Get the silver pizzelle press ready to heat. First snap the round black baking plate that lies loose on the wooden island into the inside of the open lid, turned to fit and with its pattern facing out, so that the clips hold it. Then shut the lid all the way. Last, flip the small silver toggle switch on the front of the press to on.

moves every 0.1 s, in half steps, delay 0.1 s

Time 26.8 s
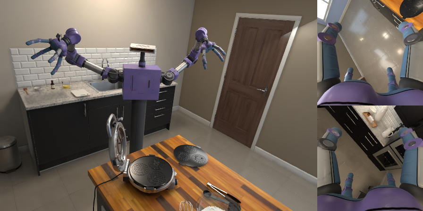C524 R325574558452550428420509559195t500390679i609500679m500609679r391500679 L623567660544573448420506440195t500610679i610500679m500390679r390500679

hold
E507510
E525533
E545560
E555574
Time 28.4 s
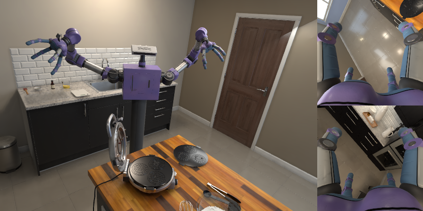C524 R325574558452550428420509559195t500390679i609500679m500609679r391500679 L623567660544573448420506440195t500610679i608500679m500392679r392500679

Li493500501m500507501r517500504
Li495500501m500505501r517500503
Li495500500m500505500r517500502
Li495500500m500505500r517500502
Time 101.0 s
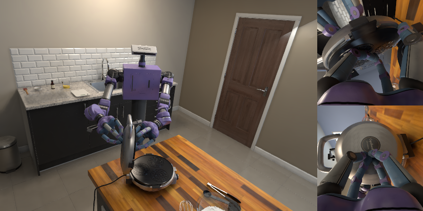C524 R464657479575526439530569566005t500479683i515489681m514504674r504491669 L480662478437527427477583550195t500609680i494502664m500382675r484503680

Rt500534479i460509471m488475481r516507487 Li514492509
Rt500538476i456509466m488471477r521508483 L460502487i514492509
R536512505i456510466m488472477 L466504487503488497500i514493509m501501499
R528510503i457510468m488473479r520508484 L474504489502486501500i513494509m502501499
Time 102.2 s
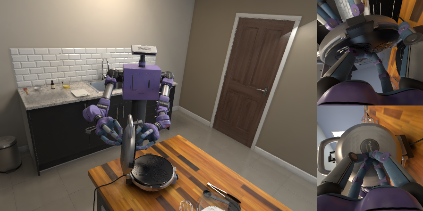C524 R463658477576526441529568567004t500484681i514494681m510508677r502498672 L483664478440518422464581547195t500610679i505499672m500383675r490504677

Rt500516491i480506488m490486492r503502498 Li507507501
Rt500516491i479505488m491484491r505501498 Li507503500
Rt500517491i478505487m491482490r506501497 Li508497502
R500500500t500515492i481505489m491485492r503501499 L500500500500500500500i510491504
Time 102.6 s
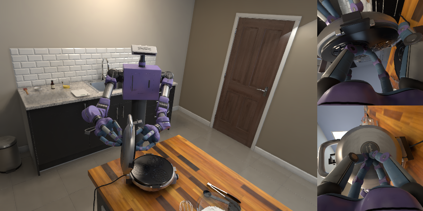C524 R463658475576526441529568567005t500485681i513495681m509509678r502499672 L484666478442515420459579545195t500609679i512506672m500383675r494503675

Rt500508496i491505495m491495498r494500504 Li514489507
R499500498i492505496m491496498r493500504 L504498501499498502500i515489507
R495498497t500508496m492496498 L506500500499498504500i515492506
R495498497 L506500500i516498506
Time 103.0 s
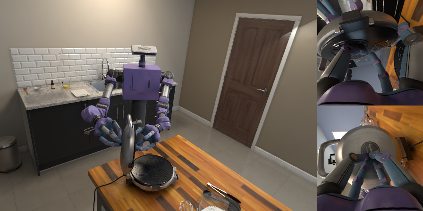C524 R462658474576526441529568567006t500485681i514495681m508511679r501499673 L485666478442514420458579544195t500608680i522494677m500383675r495503675

Rr494499503 Li515506505
Rm494494497 Li514511504
Rr495498503 Li509511502
Rm494495497r495498503 Li505511500
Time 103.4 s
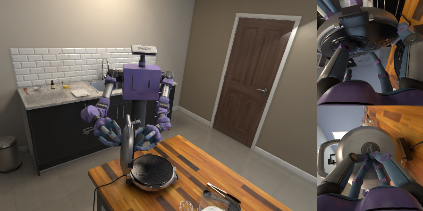C524 R461657474576526441529568567006t500486681i513496681m507512679r499500673 L486665478443514419457579544195t500608680i532496681m500383675r495503675

R504500501 Li500511499
Li496511498
R503500497m495495498 L509504505497496503500i493508498
R502500494 L525506509496494507500i492503498
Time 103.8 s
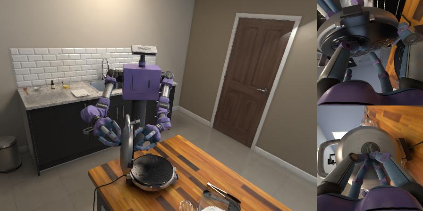C524 R461657474576526441529568567006t500486681i513496681m507512679r499500673 L486665478443513419456579544195t500608680i529506679m500383675r495503675

R500502492i493503496r495497503 L534494503495492509500i495494500r500499500
R499502489m496495497r495497503 L535474495491492510500i501492501r500498500
L526458486490492508500r500498501
L522450481491494504500i504497501r500498501
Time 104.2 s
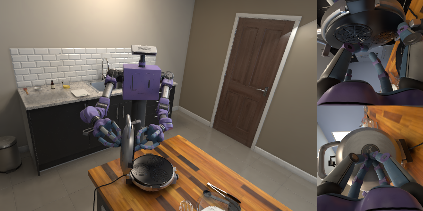C524 R461658472576526441529568567007t500486681i513497680m506513680r498500673 L493662478447505416449577537195t500608680i524502678m500383675r495502675

R500500500 L516444477491496502500
Rt500507496 L517444476489496501500
L513444476489494501500
L510444478489494503500
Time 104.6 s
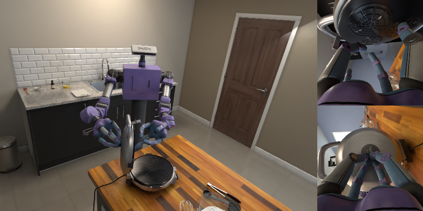C524 R461658472576526441529568567007t500486681i513497680m506513680r499500673 L497650473450498414446579530195t500608680i527500679m500383675r495501676

L505452481489494503500
Rr495496503 L504462485491494502500
Rm497495498 L500478492493496502500
hold
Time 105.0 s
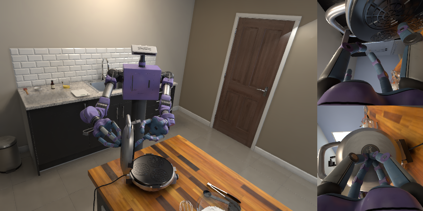C524 R461658472576526441529568567007t500486681i513497680m506513679r498500673 L498640469453491412444580522195t500608680i527500679m500383675r495501676

hold
hold
R506500502m498495497 L492498500
R512502501 L486498498
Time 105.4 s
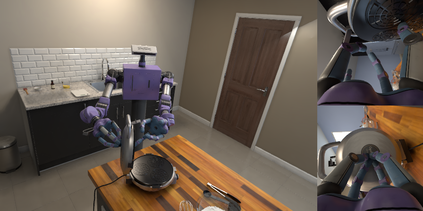C524 R461658472576526441529568567007t500486681i513497680m506513680r498500673 L498639469454490412443580521195t500608680i527500679m500383675r495501676

R516502502m497496498r494496503 L482498497
R520502501 L478498496
R524504502t500507496 L474496495
R529504501 L471496494
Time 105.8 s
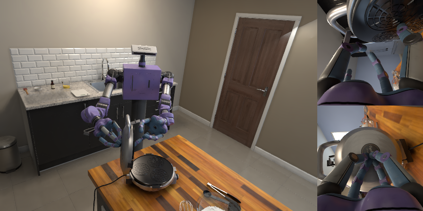C524 R462658473576527440529568567005t500485681i514495680m509510678r499499672 L496640469453492412446581522195t500606681i527500679m500383675r495501676

R532506503i493504496m494499500 L464494495
R536506504m493500500r492498504 L460494495
Rr492498504
Ri493505497m492502501
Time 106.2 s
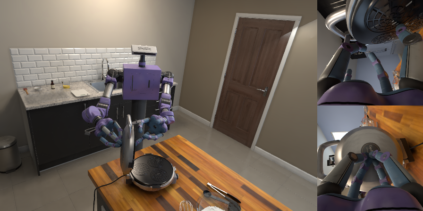C524 R463658473576526440529569567005t500483682i514493680m511508676r501496671 L495639469451497413450583525195t500603681i527500679m500383675r495501676

hold
R529508500i493504497
Ri493504496m491503501r490499505
hold
R527506501 L466494497
R519504497i493504497 L475496500
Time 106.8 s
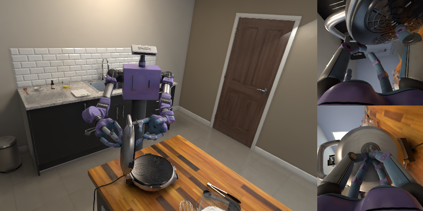C524 R464658473576526440529569567005t500483682i515493680m511508675r502496670 L495640469451498413451584525195t500602682i527500679m500383675r495501676

R510504492m491504502 L485498502
R503502488r490498506 L495498503
R495500486t500509496i494503497 L503498503
R493498488 L513500506
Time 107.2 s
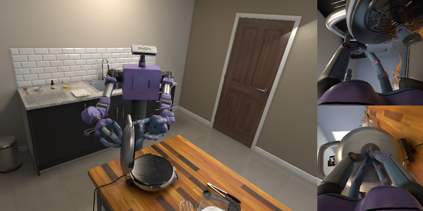C524 R463658472577526441529568567006t500484681i513495680m509510676r500498670 L496640469451495413449582524195t500604681i527500679m500383675r495501676

R490498491t500509496 L521500506497496510500
R491498495 L533490507507496514500
L541480509516496519500
L549470511522494525500
